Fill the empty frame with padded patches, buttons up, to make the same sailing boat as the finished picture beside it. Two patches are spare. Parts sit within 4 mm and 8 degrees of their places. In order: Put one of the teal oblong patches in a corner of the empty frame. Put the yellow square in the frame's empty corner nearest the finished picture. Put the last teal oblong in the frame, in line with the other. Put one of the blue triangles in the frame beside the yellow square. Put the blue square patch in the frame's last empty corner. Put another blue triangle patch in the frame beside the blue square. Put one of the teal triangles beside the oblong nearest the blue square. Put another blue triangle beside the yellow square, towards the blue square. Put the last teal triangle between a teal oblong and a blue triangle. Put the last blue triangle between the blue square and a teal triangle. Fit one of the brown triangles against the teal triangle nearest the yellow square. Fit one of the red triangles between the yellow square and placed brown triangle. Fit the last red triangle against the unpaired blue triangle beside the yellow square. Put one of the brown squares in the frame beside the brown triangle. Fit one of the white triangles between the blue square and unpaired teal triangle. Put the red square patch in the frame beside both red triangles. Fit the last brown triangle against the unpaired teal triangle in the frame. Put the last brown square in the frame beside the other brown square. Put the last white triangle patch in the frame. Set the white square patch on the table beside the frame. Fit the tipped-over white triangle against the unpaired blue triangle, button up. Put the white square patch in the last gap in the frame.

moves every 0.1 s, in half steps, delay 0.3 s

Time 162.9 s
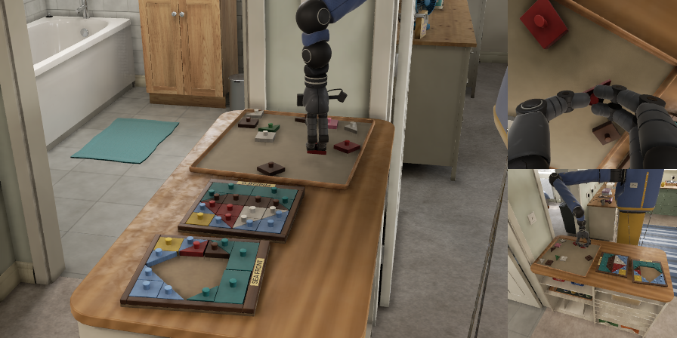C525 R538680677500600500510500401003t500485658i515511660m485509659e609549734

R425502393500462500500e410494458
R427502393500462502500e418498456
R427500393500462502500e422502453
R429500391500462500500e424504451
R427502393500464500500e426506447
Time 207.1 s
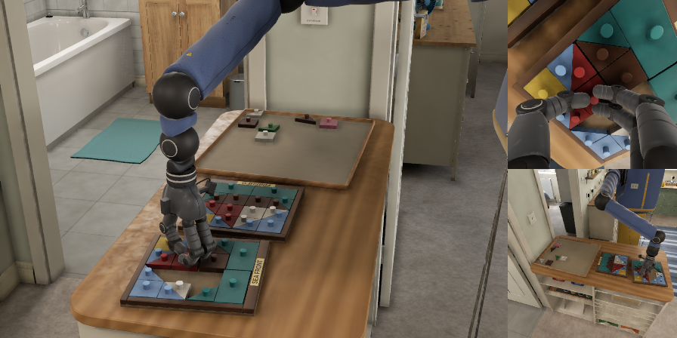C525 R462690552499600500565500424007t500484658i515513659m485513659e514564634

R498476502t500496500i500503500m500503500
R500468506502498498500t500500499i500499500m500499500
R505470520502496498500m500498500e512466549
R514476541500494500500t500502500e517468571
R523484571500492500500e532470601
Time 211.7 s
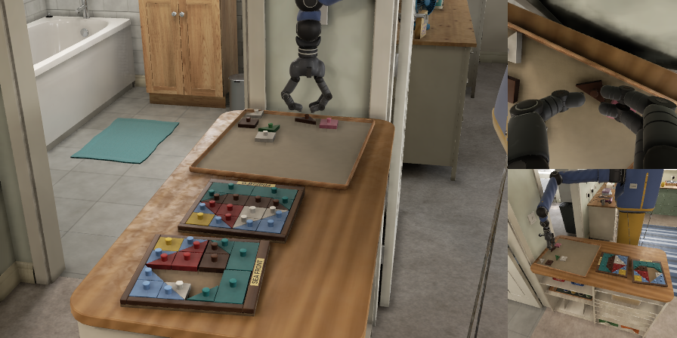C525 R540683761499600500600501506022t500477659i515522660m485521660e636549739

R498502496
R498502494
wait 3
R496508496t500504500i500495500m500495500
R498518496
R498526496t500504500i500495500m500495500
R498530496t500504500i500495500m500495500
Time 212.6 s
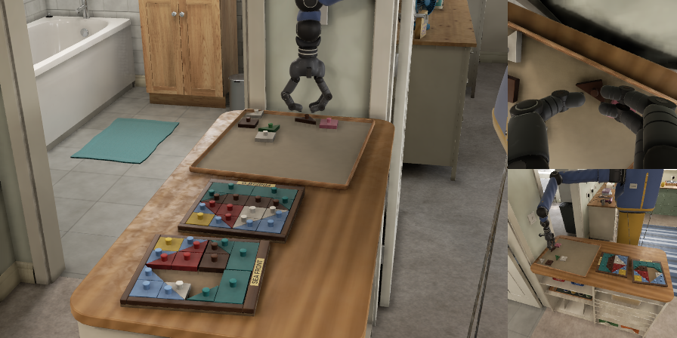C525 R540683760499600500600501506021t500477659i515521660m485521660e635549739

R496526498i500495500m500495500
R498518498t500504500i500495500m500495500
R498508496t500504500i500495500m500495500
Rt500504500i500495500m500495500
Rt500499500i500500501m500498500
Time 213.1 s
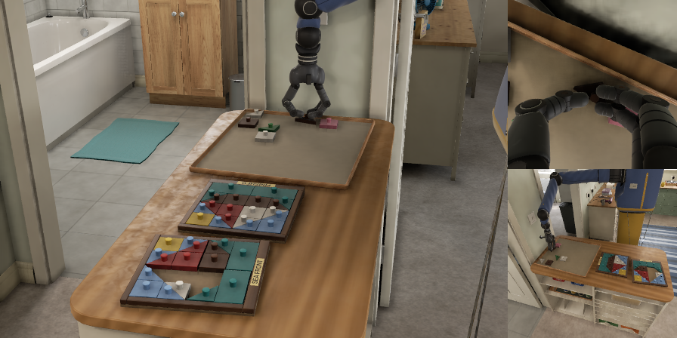C525 R540689760499600500600501506007t500483659i515513660m485513660e633551739

Rt500501498i500499499m500500499
Rm500500499
Rt500503498i500498499m500499499
Rt500503499
hold
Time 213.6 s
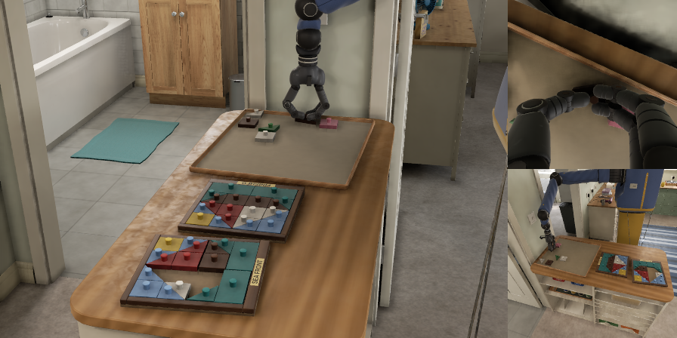C525 R540689760499600500600501506003t500485659i515510660m485510660e633551739

hold
R498494496
R498482496
R496472494
R497466488500500498500
R491468472500498498500
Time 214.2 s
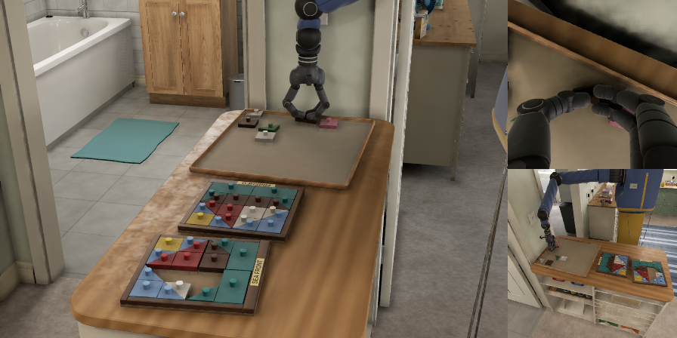C525 R540688760499600500600501506002t500486658i515510660m485510660e634550739

R484472449500494498500
R475482421500490498500e490496500
R466490396500486500500e478492495
R461496380500484500500
R460502370498482498500
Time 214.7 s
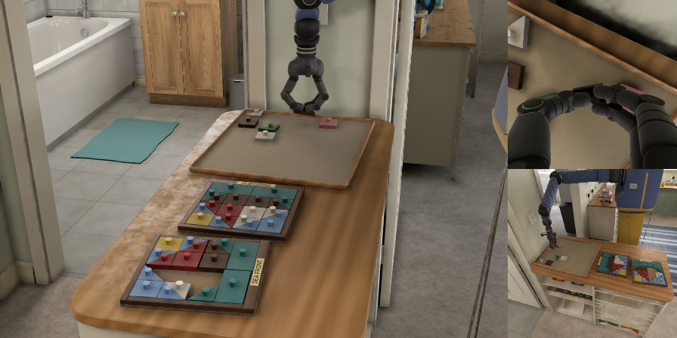C525 R537679750499600501599501510002t500486658i515510660m485510660e635548739

R460506366498482498500
R458502366498482500500e454500490
R462504368498482500500e448494488
R460502368498482500500
R460502368498482500500
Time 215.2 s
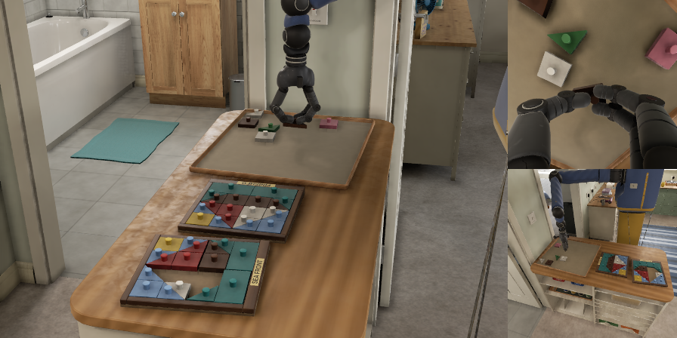C525 R527679715499600501597500526002t500486658i515510660m485510660e619546737

R462504366498482498500
R460500366498482498500e433500475
R460502368500482500500e431500471
R460502368500482500500e435502471
R460502368498482500500e433504465
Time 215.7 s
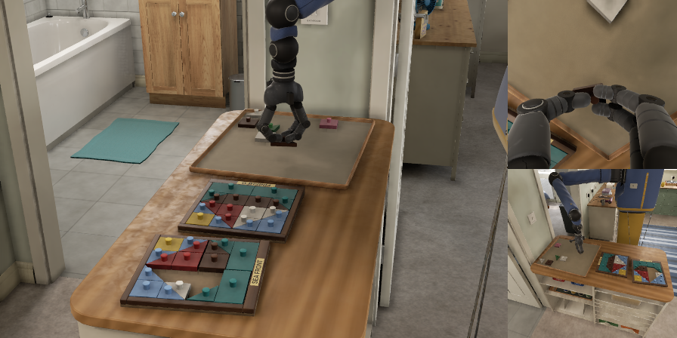C525 R516679680500600500591500542002t500486658i515510660m485510660e595545729

R460502368498482500500e432504461
R460502368498482500500e432504455
R460502368498482500500e430502449
R464506370500482498500
R458498370500482500500
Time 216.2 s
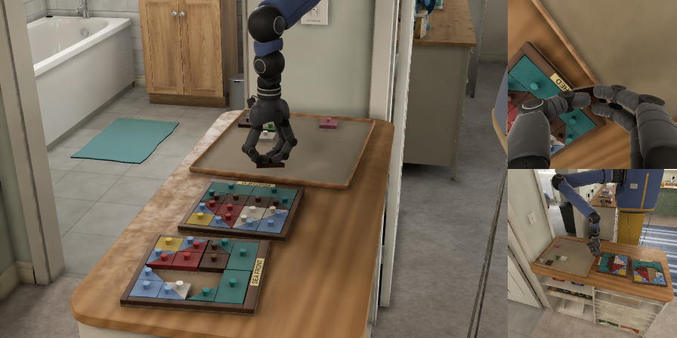C525 R505678644499600500582501557002t500486658i515510660m485510660e567544713

R460506368498482500500e437510437
R460502370498482500500e441502435
R460502370498482502500
R462504368500482502500
R462504370500482500500
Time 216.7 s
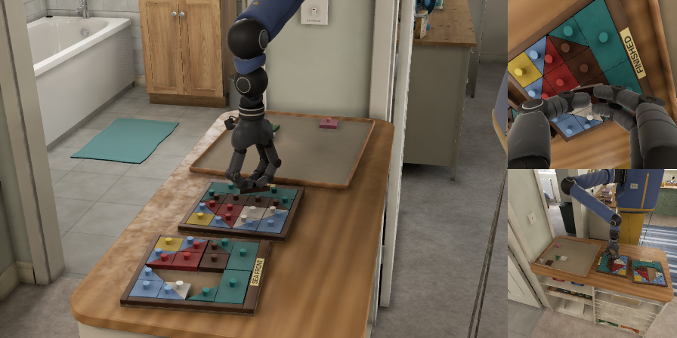C525 R495679608500600500571500570002t500486658i515510660m485510660e541545689

R460504370500482500500e451504420
R460502370500482500500e456500418
R460502368498482500500e460498416
R460504370498482502500
R460504372500482502500
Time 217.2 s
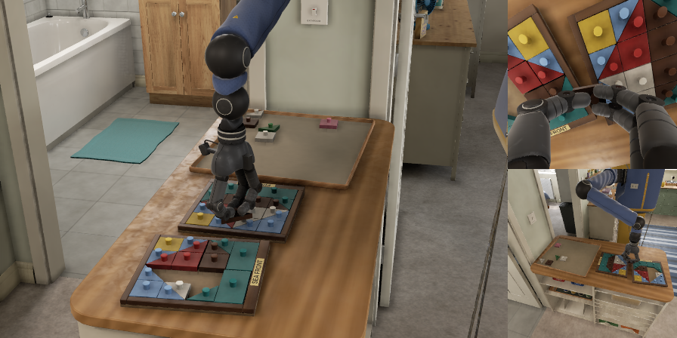C525 R485678572500600500558500582002t500486658i515510660m485510660e522548658

R464510372500482500500
R463506380500484502500
R467510394500486502500
R474512419500488502500
R480514443498492502500
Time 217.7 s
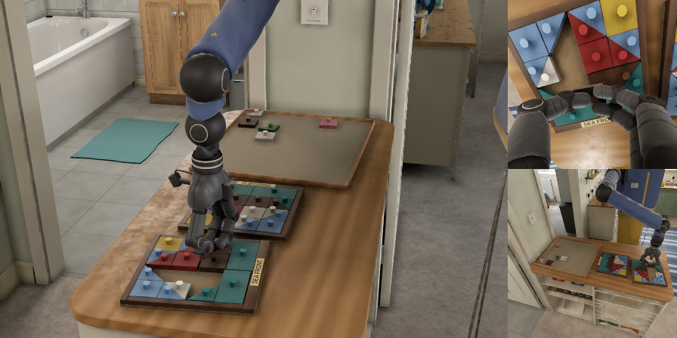C525 R475679538500600500543500590002t500486658i515510660m485510660e511550625

R489516468
R493516486500498500500
R496512494
R496510498
hold
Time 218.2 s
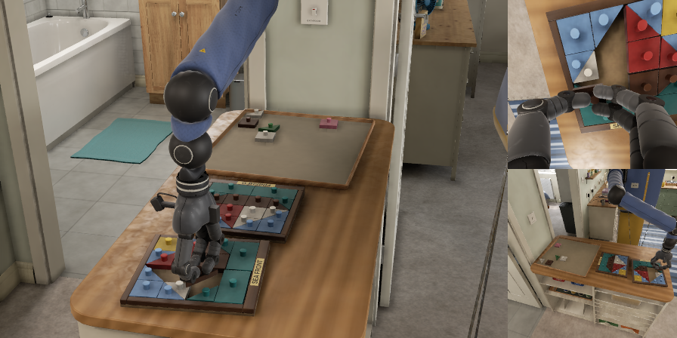C525 R471682524500600500537500593002t500486658i515510660m485510660e509553611

hold
hold
hold
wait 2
R498506500
hold
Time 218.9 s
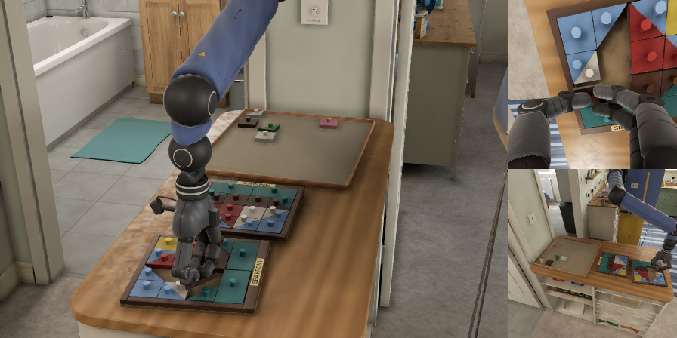C525 R471682524500600500537500593002t500486658i515510660m485510660e509554611

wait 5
R496512498500502500500
R494520498500504500500
R496526498
R496528498
R498526498
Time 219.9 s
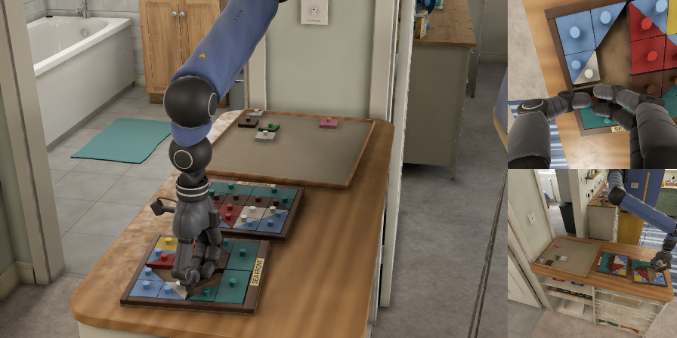C525 R470684524500600500539500592002t500486658i515510660m485510660e510555611

R498520498
R498514496
R498510496
R498508498
R496508498
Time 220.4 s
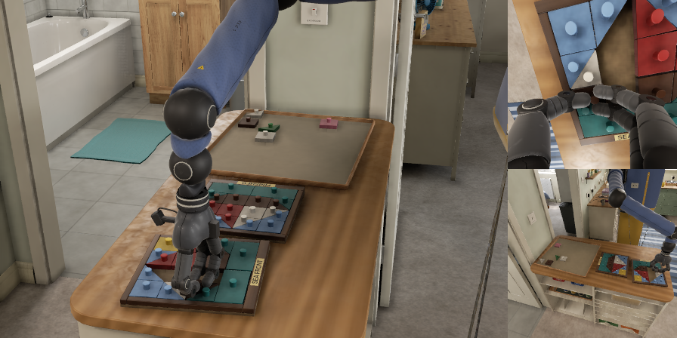C525 R471689524500600500539500592002t500486658i515510660m485510660e510558610

hold
hold
R498508498
R498510498t500499500i500501500m500501500
R498508498t500494500i500507500m500507500
R498504498t500491501i500511501m500511501
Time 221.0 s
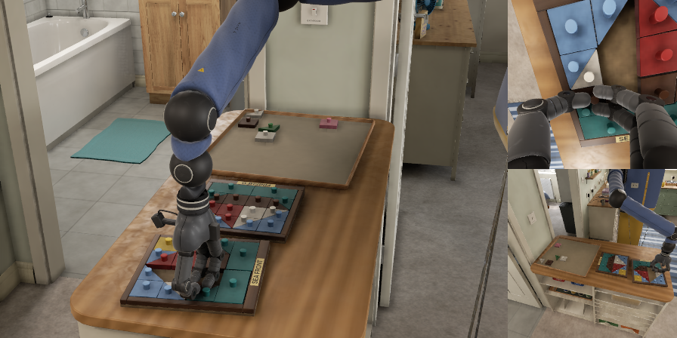C525 R471690523499600500539500592001t500486658i515510660m485510659e510559610

R496496498t500492501i500511501m500511501
R496488500t500494501i500509501m500509501
R498476502t500498500i500503500m500503500
R500470506
R501472524500502500500t500501500i500499500m500499500
R502478548
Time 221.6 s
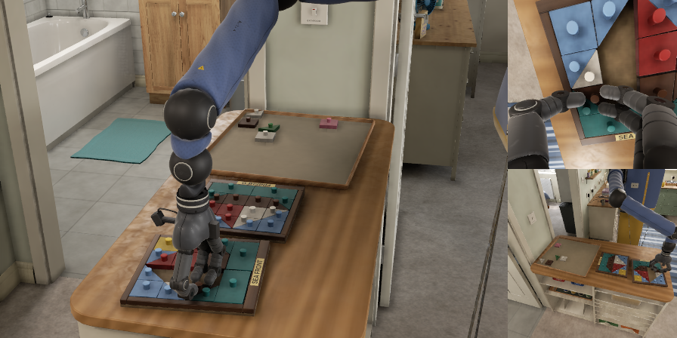C525 R471687524500600500539500592024t500476659i515523660m485522660e510557611

R503484578500504498500i500499500
R505492604500506498500
R509500620500506498500
R510502631500506498500e536478642
R510504635500506500500
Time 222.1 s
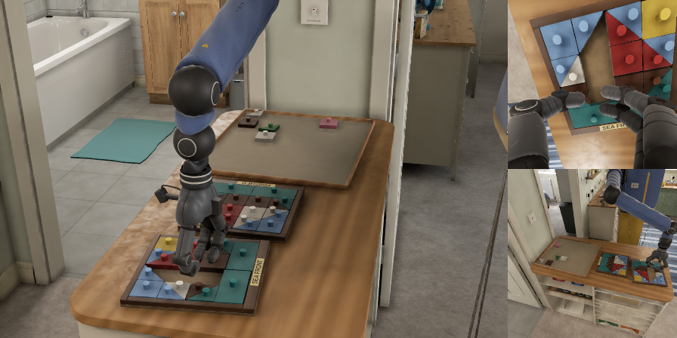C525 R472680537499600500541501591022t500477659i515522660m485522660e512551628

R508504632500506500500
R510504633502506498500
R510504633502506498500
R510504635500506498500e570484629
R510504635500506498500e573482619
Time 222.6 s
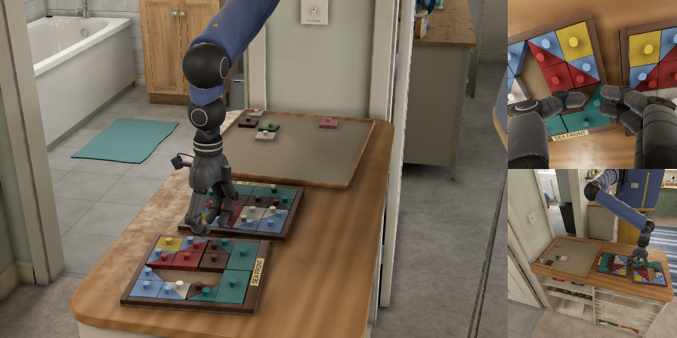C525 R475680574499600499546501589022t500477659i515522660m485522660e522548659

R508502634502506500500
R508502632502508500500
R510504635500508498500
R510504635500506498500e586490598
R510504633502506500500e586488590
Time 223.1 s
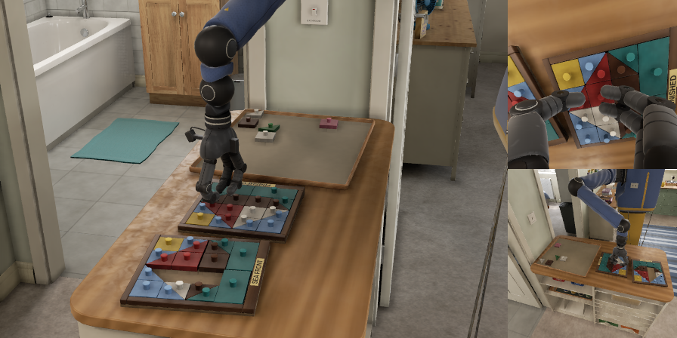C525 R479680607499600499551501586022t500477659i515522660m485522660e535545681

R510502633502506500500e588494586
R512502633502506500500e592502584
R508500632500506500500e589494576
R510506633500508500500
R508500634502508500500
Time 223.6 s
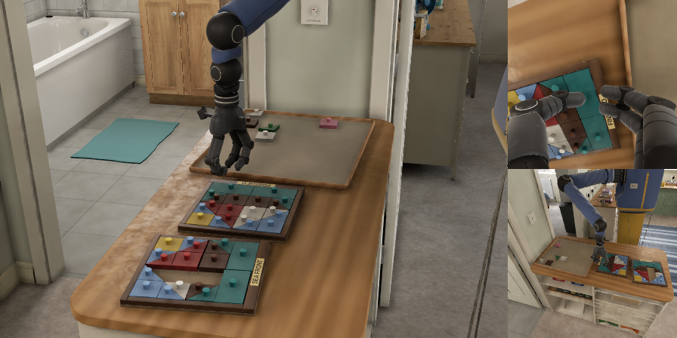C525 R483680649500600500557501582022t500477659i515522660m485522660e558542706

R512504635502506500500
R508502632502506500500
R510502633502506500500e566500541
R510502633502506500500
R510502635502508500500
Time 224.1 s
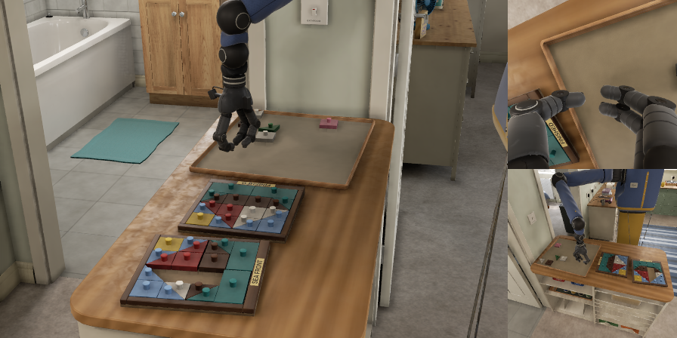C525 R486680686499600499562501579022t500477659i515522660m485522660e575542719

R510502635502508500500
R510502633502506500500
R510504629502506500500e533532519
R511506619502506500500
R509508607502506500500
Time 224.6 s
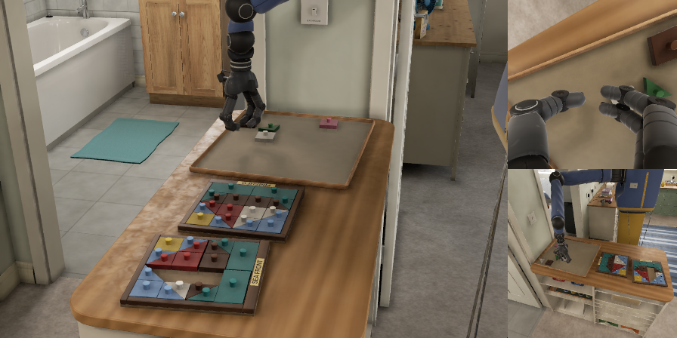C525 R490680724499600499567501574022t500477659i515522660m485522660e586542725

R505510580
R502510554502502500500
R501510528
R501510512502502500500
R500508502
